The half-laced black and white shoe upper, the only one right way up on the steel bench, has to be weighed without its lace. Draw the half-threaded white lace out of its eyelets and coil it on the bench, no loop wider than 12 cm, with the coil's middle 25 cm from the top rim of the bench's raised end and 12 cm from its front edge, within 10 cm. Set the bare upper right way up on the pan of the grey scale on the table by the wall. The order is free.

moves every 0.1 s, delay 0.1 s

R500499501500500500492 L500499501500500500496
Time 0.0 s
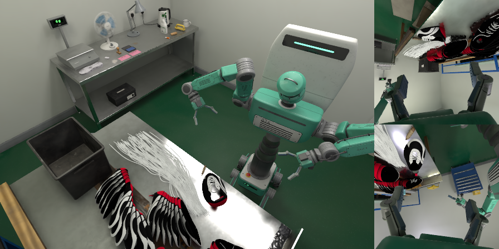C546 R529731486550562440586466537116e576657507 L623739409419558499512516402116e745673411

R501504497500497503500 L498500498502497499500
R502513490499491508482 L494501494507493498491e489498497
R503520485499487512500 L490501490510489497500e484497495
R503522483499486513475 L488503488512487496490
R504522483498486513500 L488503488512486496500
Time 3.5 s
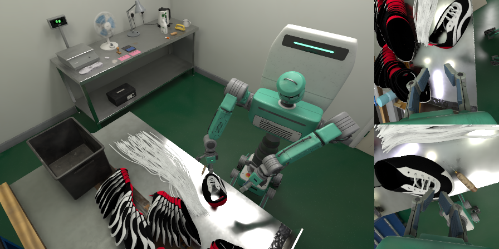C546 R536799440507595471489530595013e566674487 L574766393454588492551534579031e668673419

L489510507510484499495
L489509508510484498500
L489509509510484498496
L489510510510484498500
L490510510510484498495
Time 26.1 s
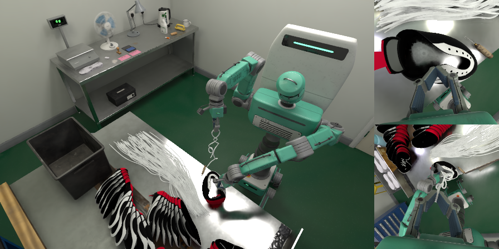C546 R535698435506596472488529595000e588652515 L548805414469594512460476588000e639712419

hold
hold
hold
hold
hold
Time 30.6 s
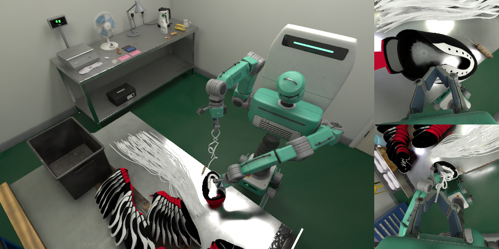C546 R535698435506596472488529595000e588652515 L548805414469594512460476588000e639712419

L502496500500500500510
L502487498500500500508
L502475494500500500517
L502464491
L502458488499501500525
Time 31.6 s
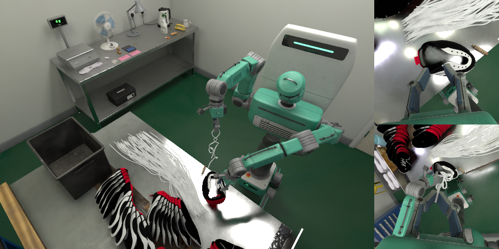C546 R535698435506596472488529595000e588652515 L548786405472596500468491594041e642703422

L501498487485508498505e496505503
L501498488487507498500e497504503
L501498490489505499500e497505500
L501499495494503500500
L502499498498501500500
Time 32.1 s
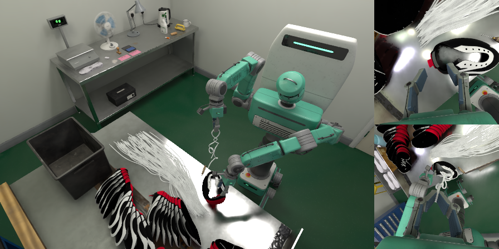C546 R535698435506596472488529595000e588652515 L548786400473595483478511597046e641703422

hold
hold
hold
hold
hold
hold
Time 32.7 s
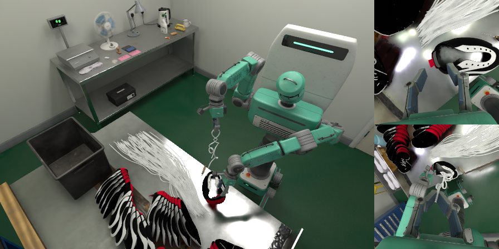C546 R535698435506596472488529595000e588652515 L548786399474595483478511597046e641703422

hold
hold
hold
hold
L501500501
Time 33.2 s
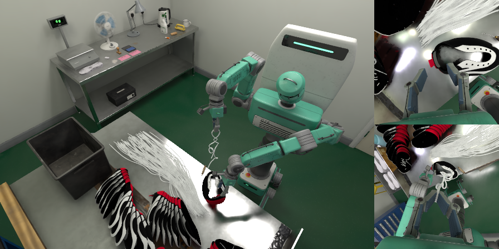C546 R535698435506596472488529595000e588652515 L548786399474595483478511597046e641703422

L498508499e496515496
L496518497e494525493
L495524495e492529494
Re500502494 L494523495e491528498
L495519496e492524501
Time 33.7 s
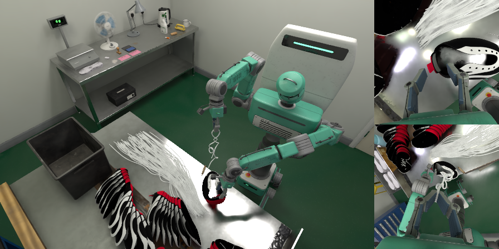C546 R535698435506596472488529595000e589652514 L546794398474595483478511597046e638713420

L497515498e492522501
L497513498e496522498
L498512498e498522496
L500507498e499515497
Le499508499
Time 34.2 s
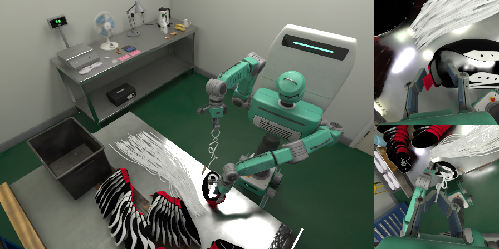C546 R535698435506596472488529595000e589652514 L543803396474595483478511597046e637721419

hold
L501498501500500500484
hold
hold
hold
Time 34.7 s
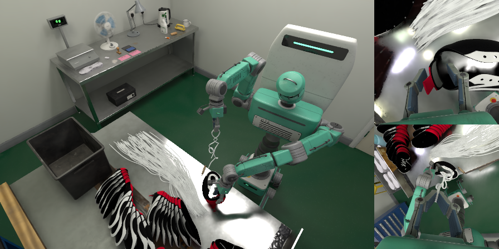C546 R535698435506596472488529595000e589653514 L543803396474595483478511597035e636722420

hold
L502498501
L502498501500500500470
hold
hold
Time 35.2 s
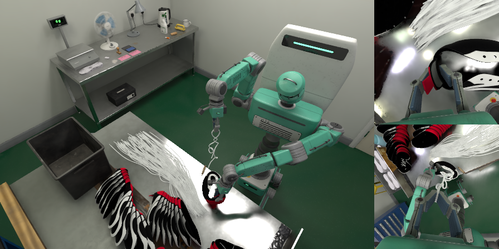C546 R535698435506596472488529595000e589653514 L543803396474595483478511597009e636722420

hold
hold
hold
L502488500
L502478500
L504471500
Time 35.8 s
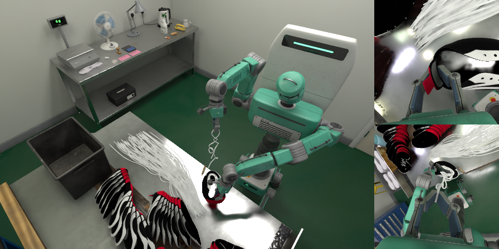C546 R535698435506596472488529595000e589653514 L543799396474595483478511597009e637719420

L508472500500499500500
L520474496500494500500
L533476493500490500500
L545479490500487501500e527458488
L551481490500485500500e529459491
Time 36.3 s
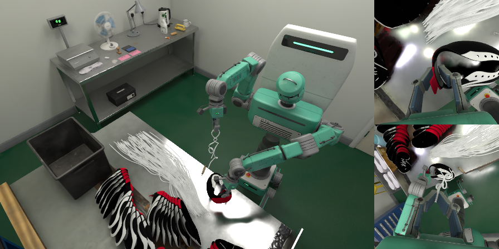C546 R535698435506596472488529595000e589653514 L555787394475595479466512593011e646701417

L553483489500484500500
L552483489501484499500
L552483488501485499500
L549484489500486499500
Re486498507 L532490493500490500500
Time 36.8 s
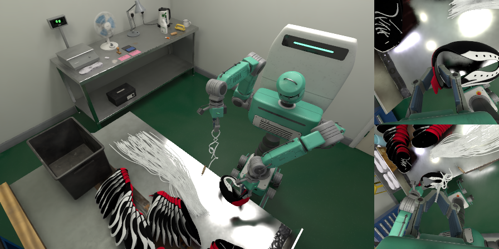C546 R535698435506596472488529595000e589652514 L582779388482595474442511581010e662680418

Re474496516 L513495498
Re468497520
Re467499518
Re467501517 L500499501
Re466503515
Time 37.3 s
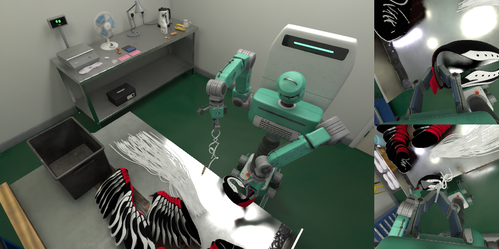C546 R535698435506596472488529595000e575651524 L585778387483595473439511579009e663679418

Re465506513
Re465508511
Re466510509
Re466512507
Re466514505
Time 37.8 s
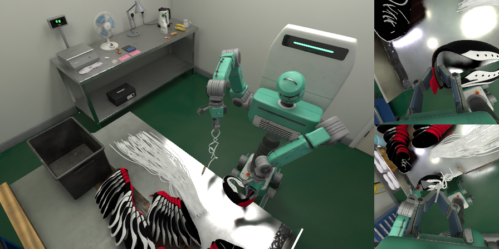C546 R535698435506596472488529595000e558655531 L585778387483595473439511579009e663679418

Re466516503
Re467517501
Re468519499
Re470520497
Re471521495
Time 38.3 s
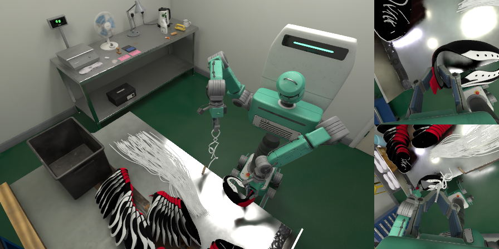C546 R535698435506596472488529595000e542663533 L585778387483595473439511579009e663679418

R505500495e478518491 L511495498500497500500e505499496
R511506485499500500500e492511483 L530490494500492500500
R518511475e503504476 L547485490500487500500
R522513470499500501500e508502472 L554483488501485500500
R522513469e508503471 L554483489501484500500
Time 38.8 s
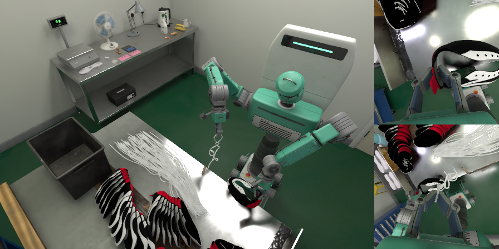C546 R540702426505596471488529595000e538667525 L600773384487595471428511568009e673670419

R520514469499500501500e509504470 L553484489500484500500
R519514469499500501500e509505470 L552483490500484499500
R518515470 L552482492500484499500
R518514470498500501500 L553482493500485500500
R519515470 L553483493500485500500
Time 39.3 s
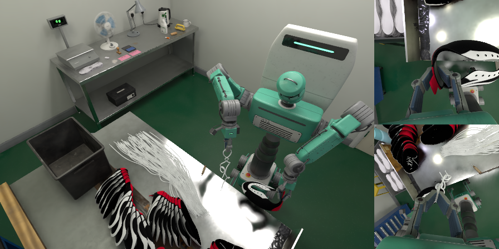C546 R550711409504595470488530595000e544669510 L628765379495595468411511545009e690659426

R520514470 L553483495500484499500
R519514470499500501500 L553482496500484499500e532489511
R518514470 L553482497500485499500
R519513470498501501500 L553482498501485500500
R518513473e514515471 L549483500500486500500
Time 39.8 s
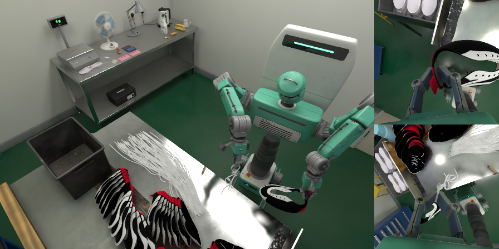C546 R560719393502595469488531594000e553674495 L655757377504595469402511519009e708653434

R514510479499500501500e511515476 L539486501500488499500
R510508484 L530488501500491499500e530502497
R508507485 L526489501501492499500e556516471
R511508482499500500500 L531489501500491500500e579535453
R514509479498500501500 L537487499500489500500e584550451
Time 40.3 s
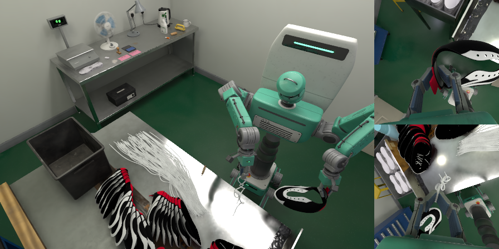C546 R566724383502595468488532594000e559680485 L673751377510595471401511502009e734658428

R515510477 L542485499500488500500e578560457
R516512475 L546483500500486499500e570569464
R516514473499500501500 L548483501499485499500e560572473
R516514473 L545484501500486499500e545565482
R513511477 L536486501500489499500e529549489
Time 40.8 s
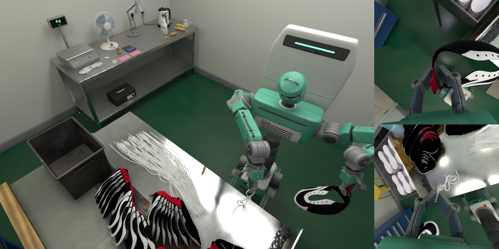C546 R575731368500594467487533593000e571693471 L697744376516595473403510478009e770693412

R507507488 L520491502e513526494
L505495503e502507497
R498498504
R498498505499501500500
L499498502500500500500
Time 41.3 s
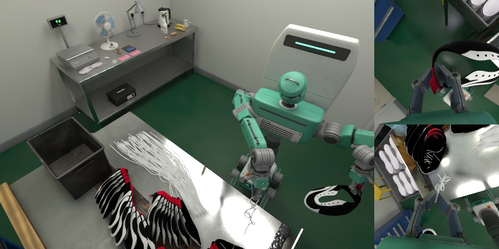C546 R577733364500594466487534593000e576698467 L702741377518595474404511473009e773699411

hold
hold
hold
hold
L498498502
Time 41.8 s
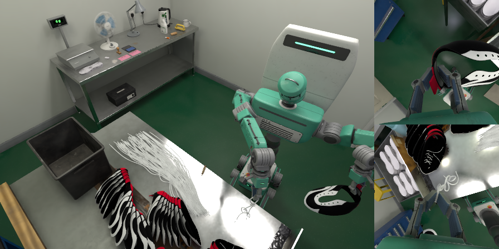C546 R577733364500594466488534593000e576698467 L702742376518595474404511473009e773699411

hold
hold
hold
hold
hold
